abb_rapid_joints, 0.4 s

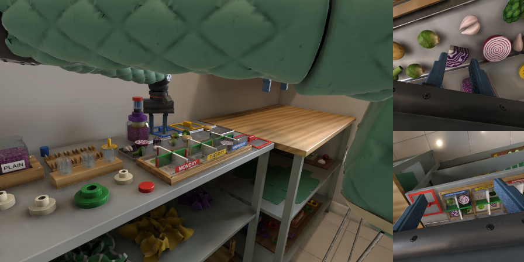R joints 98 38 -78 144 -73 95 -72, 410 -61 1109, 0 0 -100, 0 100 0, 110. L joints 91 35 -101 101 89 -80 37, 780 88 904, 0 0 -100, 49 87 0, 36. Torso joints 653. Base. Camera 112 603 1164, 65 -71 -29, -72 -69 6
T_ROB_R: MoveAbsJ [98.0,37.7,-78.4,144.0,-73.3,94.6,-72.4], vmax, fine, tool0;
T_ROB_R: g_MoveTo 110.0;
T_ROB_L: MoveAbsJ [91.5,34.8,-100.8,100.8,88.8,-79.9,36.6], vmax, fine, tool0;
T_ROB_L: g_MoveTo 36.4;
Set_torso [652.5];
Set_base [0.0,0.0,0.0];

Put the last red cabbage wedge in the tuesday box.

T_ROB_L: MoveAbsJ [90.3,34.6,-101.1,100.4,87.8,-79.1,36.6], vmax, fine, tool0;
T_ROB_L: g_MoveTo 52.6;
